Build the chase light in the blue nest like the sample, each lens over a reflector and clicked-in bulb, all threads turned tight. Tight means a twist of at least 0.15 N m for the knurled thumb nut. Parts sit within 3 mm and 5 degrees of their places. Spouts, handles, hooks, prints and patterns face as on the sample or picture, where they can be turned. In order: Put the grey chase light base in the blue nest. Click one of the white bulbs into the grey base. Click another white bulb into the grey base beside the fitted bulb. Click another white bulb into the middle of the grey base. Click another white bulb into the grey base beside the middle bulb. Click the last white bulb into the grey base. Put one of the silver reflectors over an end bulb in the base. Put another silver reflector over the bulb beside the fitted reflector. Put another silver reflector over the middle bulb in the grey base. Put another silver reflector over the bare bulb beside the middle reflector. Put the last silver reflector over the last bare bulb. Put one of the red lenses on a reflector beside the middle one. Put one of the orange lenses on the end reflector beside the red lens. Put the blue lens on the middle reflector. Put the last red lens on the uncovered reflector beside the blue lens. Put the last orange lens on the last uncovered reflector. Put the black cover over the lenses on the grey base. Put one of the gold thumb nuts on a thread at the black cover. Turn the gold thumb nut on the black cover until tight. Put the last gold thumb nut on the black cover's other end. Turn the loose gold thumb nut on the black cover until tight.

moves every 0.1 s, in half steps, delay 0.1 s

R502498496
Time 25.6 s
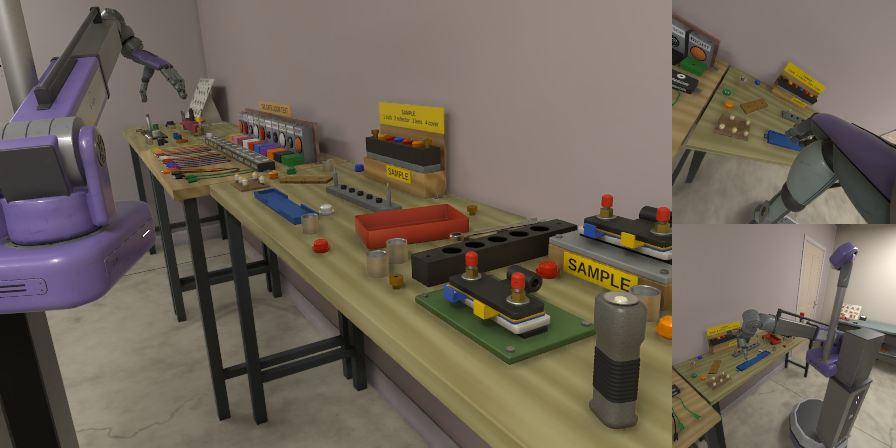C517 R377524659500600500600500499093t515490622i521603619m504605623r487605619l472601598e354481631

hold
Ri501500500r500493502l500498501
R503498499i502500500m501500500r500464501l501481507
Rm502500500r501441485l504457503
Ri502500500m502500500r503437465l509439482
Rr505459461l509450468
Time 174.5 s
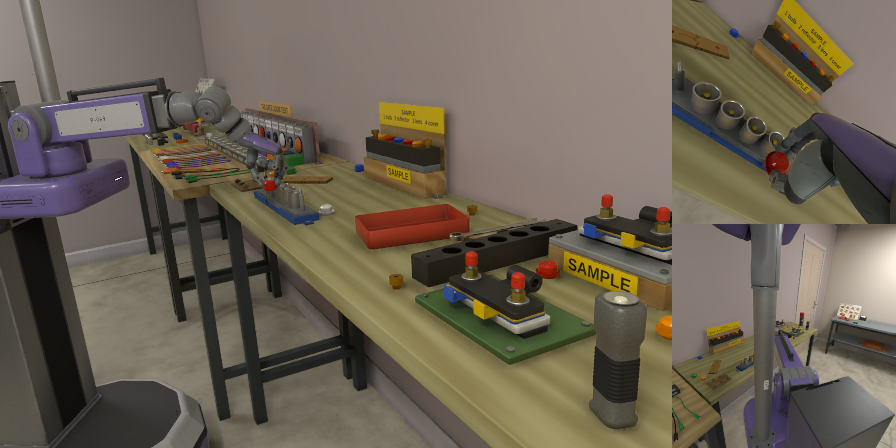C517 R452577600500600499591500541023t515530621i523568623m506567623r492528565l483531557e405528594

R501492579502460501500
R504492574502460501500
R506494568502464501500
R507500556502478501500
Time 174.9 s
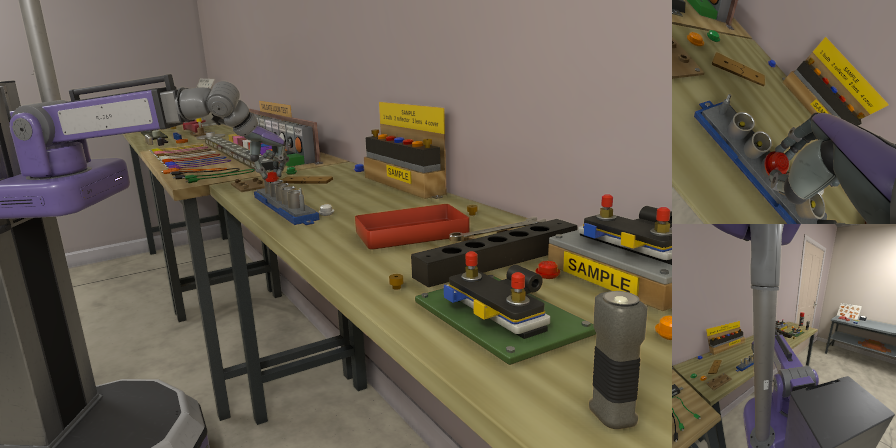C517 R453575616501600499576500565023t515530621i523568623m506567623r492528565l483531557e410526601

R505506541
R502506523502498501500
R500502506
hold
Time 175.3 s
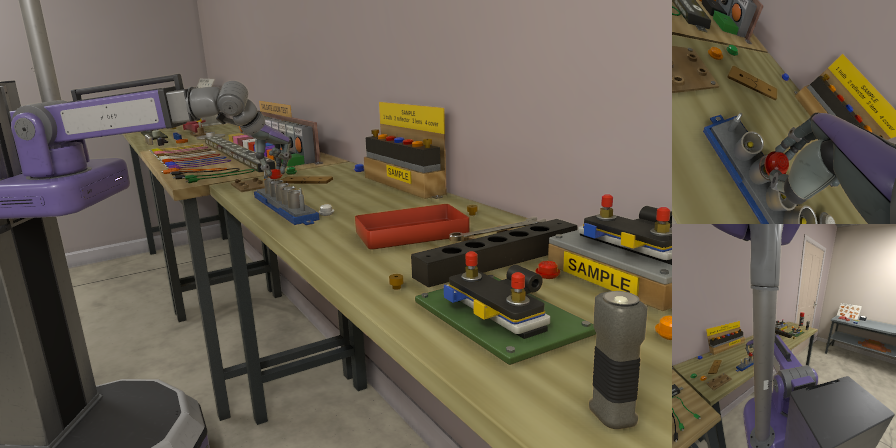C517 R454576624500600500572500570023t515530621i523568623m506567623r492528565l483531557e411527605

hold
Rt501519493r500501498
hold
hold
hold
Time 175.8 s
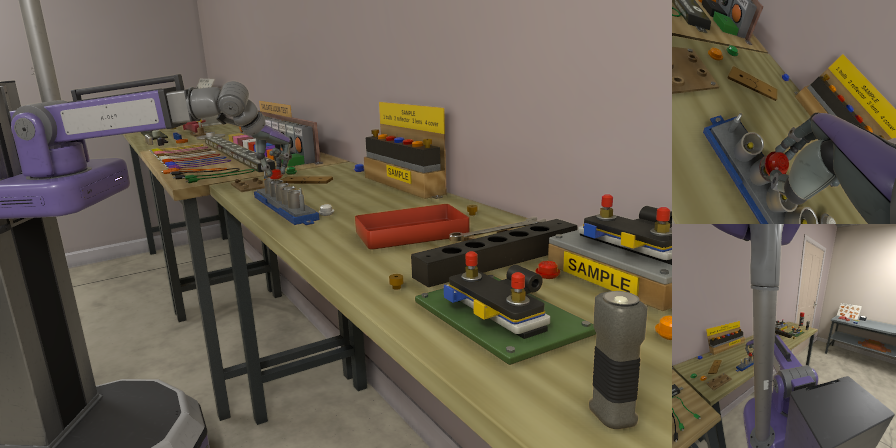C517 R454576624500600500572500570023t514530621i523567623m506567623r492529564l483531557e412527605

hold
R499498498
hold
hold
R499500498
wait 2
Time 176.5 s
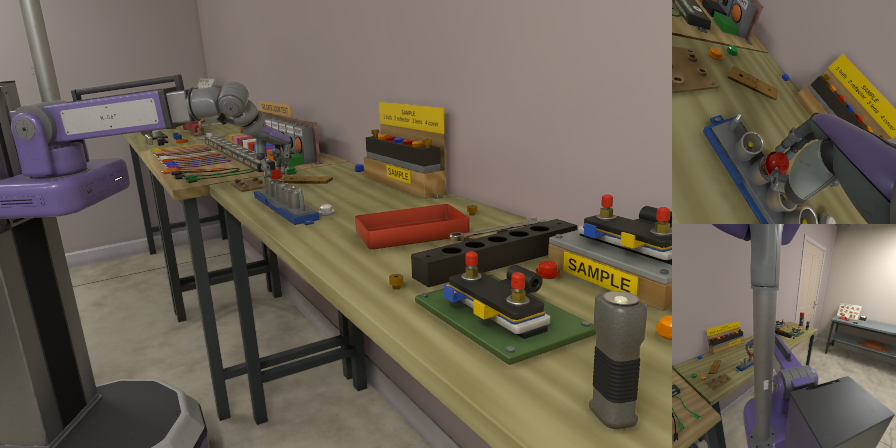C517 R454577623500600500572500570023t514530621i523567623m506567623r492529564l483531557e412528605

R498502499
R498508499
R498510499
R498508499
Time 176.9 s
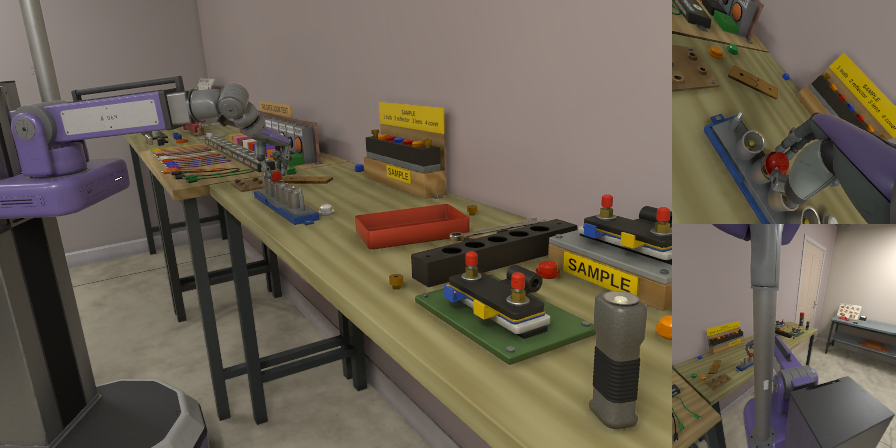C517 R454578623500600500572500570023t514530621i523567623m506567623r492529564l483531557e411529605

R498508499
R498510499
R498508499
R499506498
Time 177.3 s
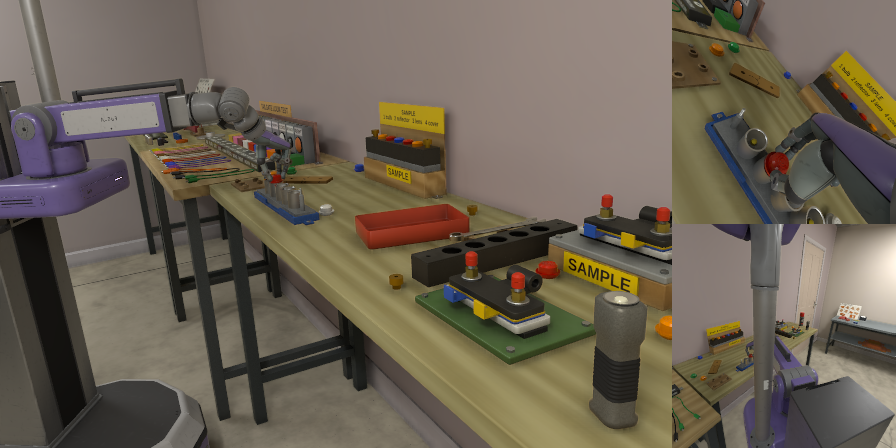C517 R454580623500600500572500570023t514530621i523567623m506567623r492529564l483531557e411531605

hold
R498498499
hold
hold
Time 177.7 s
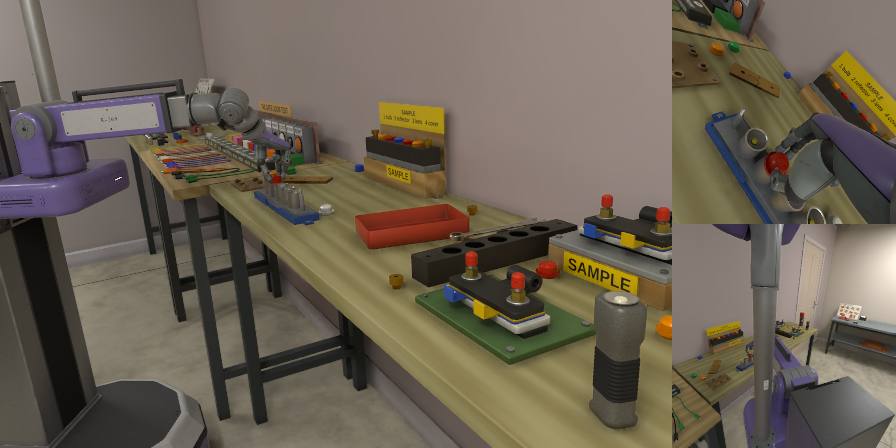C517 R454580623500600500572500570023t514530621i523567623m506567623r492529564l483531557e411531605

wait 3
Rt503518494
Rt501509498i499495499m500495498r500500499
R499498498t499500500i500501500m500501500r500500501
Rt499500500r499500500
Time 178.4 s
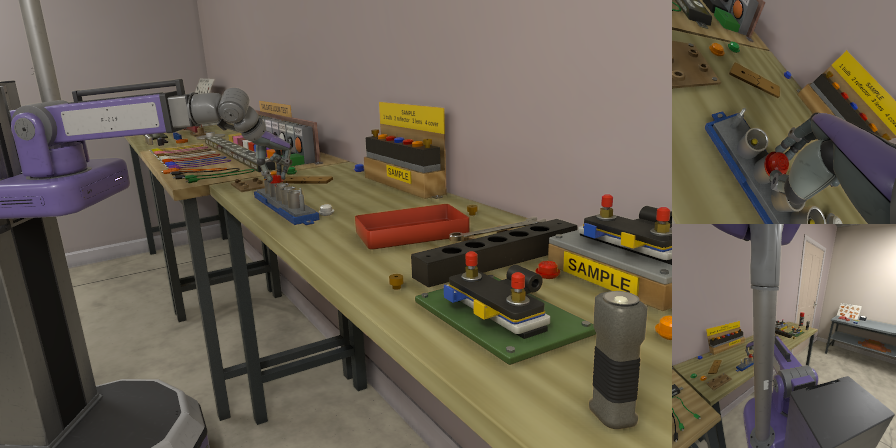C517 R454580623500600500572500570024t514529622i523567623m506567623r492529564l483531557e411531605

Rt500500499i500501500m500501500r500500499
Rt500500499i500501500m500501500r500500499
Rt501499500i500502500m500501500
Rt501497500i500503500m500503500
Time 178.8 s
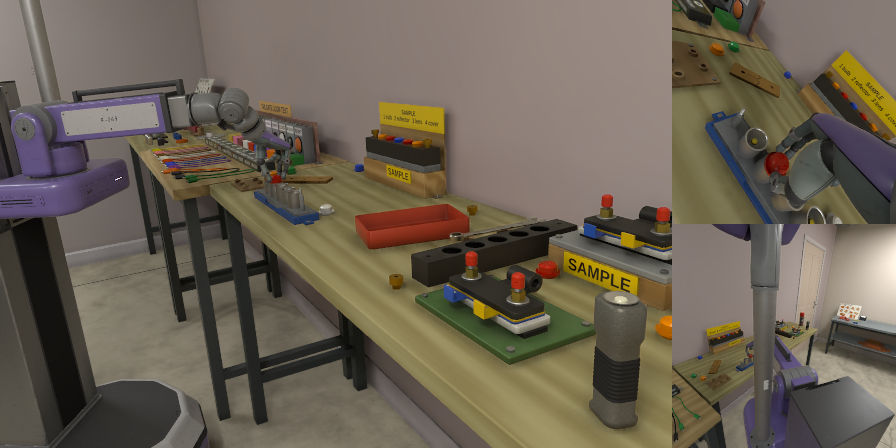C517 R454580623500600500572500570027t514528621i524570623m506569623r492529565l483531557e411531605

Rt500499500i500501500m500501500
R498484499t500496500i500503500m500503500r500500503l500500503
R500464500t500493500i500506500m500506500r499501507l500500505
R496456522i500505500m500505500r499501505l499501510
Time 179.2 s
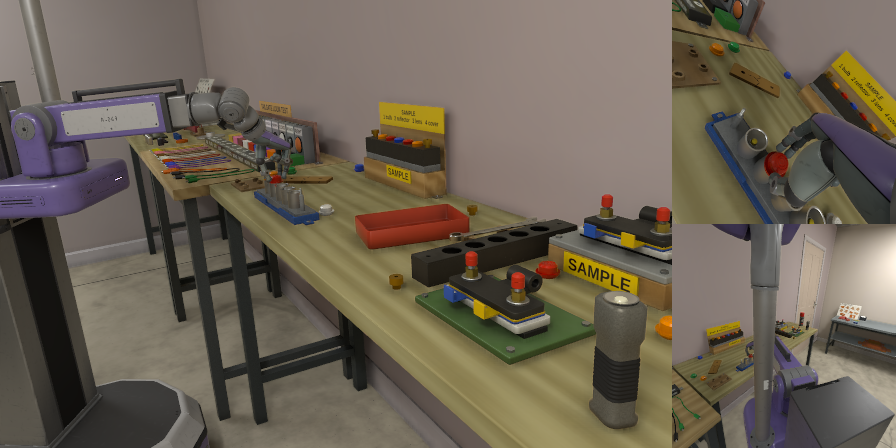C517 R454578623500600500572500570032t514525621i524572623m506572623r493529566l483531558e411528605

R490460557500498500500t501495500l499501506
R486476586500496500500m500501500r500501503l500500503
R485492600500494500500r500501503l500501502
R484506603502494501500l501501502
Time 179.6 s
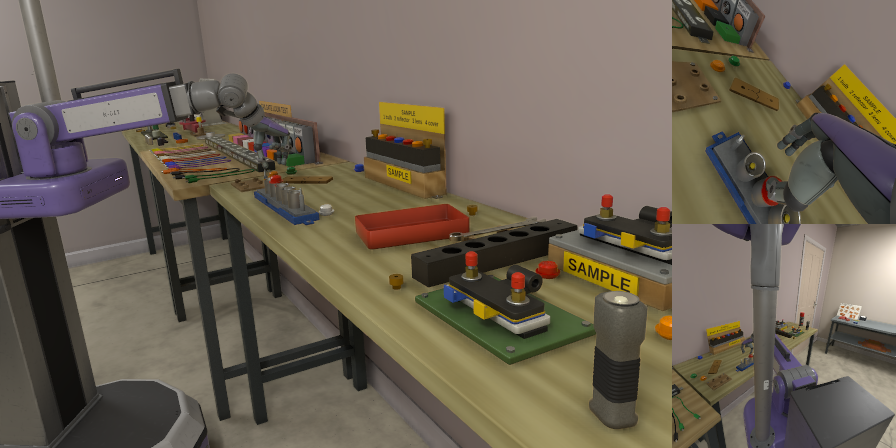C517 R452572636500600499571500571042t515519621i524577623m506576623r492530572l482531565e410524618

R483510605502494499500r499501503l500501502
R483510605502492499500r499501503l500501502
R483510605500492500500l500501502
R485510604500492500500r500500502
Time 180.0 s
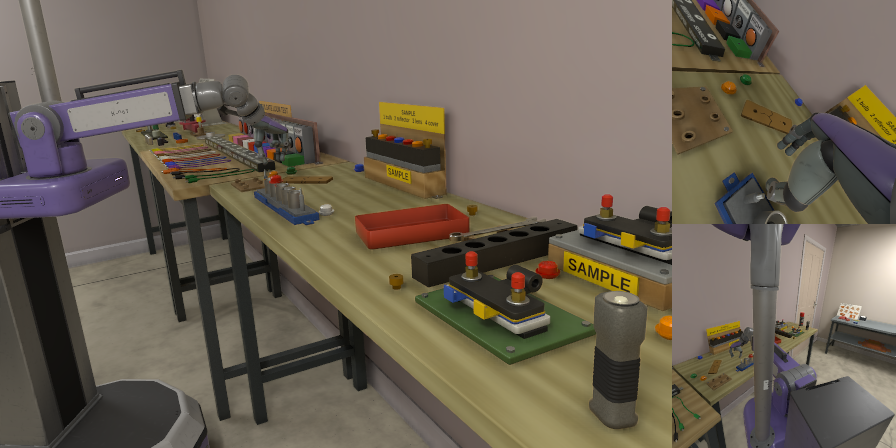C517 R449574659500600500567500574043t515519621i524577623m506576623r491531576l482532567e408526635

R485510604502492499500
R483510605502492499500r500500501l500500501
R484510603502492501500l500500503
R484510603502492501500
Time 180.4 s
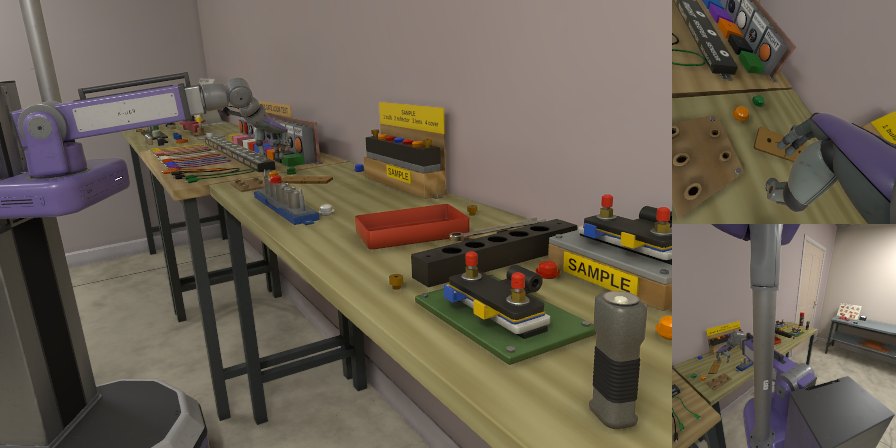C517 R446576681500600499563500578043t515519621i524577623m506577623r491531577l482533568e407528652

R485510604502494501500
R485518598502494499500
R486526587
R488532565502498501500
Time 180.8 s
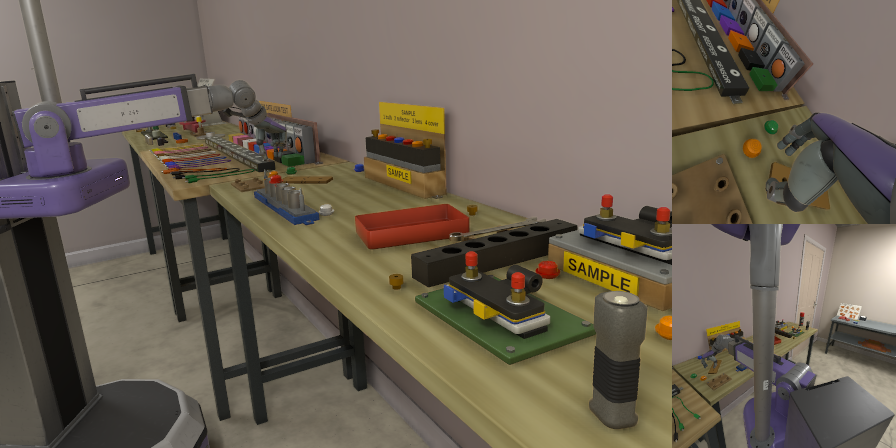C517 R443580702500600500559500581043t515519621i524577623m506577623r491532578l481533570e406531668

R494532536
R498522514
R498510501
hold
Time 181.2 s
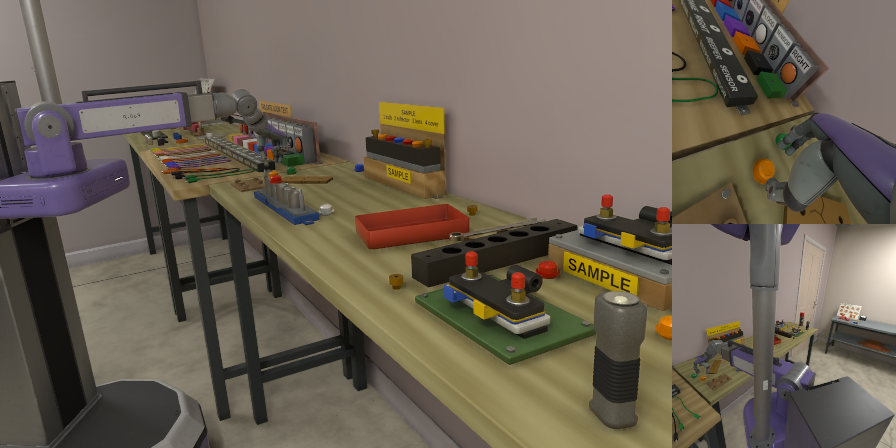C517 R442586710500600500559500581043t515519621i524577623m506577623r491532578l481533570e406535673

hold
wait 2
R501498498
R501506498
R500518500
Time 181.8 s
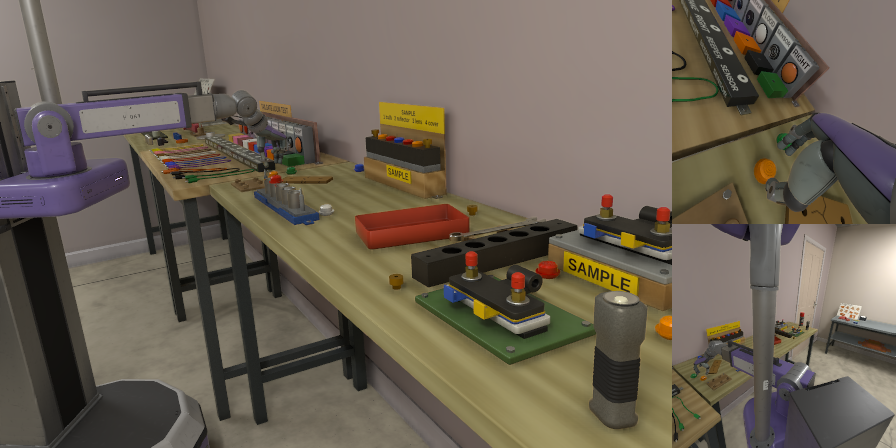C517 R442586710500600500559500581043t515519621i524577623m506577623r491532578l481533570e406536673

R498532499
R499538498t500501501i500498500m500498500
R499530498t500504501i500495500m500495500
R499516498t500508500i500492500m500491500
